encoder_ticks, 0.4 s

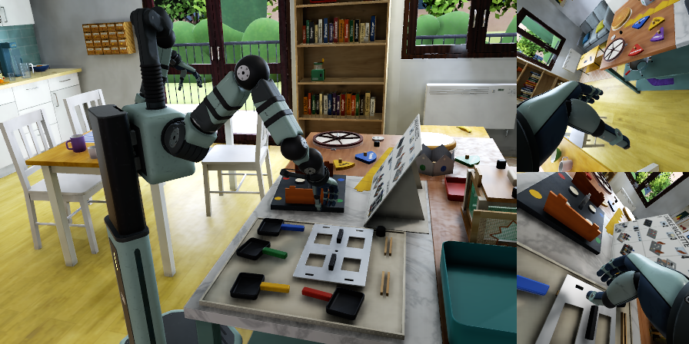R joints 152 31 -57 112 -49 -16 -65, 376 -457 950, 1 2 -100, 92 38 2, 30, tips 13 18 105, 18 61 105, 4 60 105, -10 61 102. L joints 160 -7 -86 110 -78 -31 -15, 346 423 1201, 0 0 -100, -100 0 0, 81, tips 13 10 103, 18 -89 104, 3 -89 105, -11 -90 102. Torso joints 719. Base. Camera -368 -1379 1518, 46 81 -36, 86 -51 -5
3776,2400,1403,3324,1496,1868,1314,30,13,18,105,18,61,105,4,60,105,-10,61,102,3874,1966,1074,3298,1162,1694,1881,81,13,10,103,18,-89,104,3,-89,105,-11,-90,102,719,0,0,2048

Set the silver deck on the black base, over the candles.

3788,2503,1319,3235,1522,1905,1392,30,13,17,104,18,62,105,4,60,105,-10,60,102,3873,1966,1074,3298,1162,1695,1881,81,13,10,103,18,-89,104,3,-89,105,-11,-90,102,719,0,0,2048
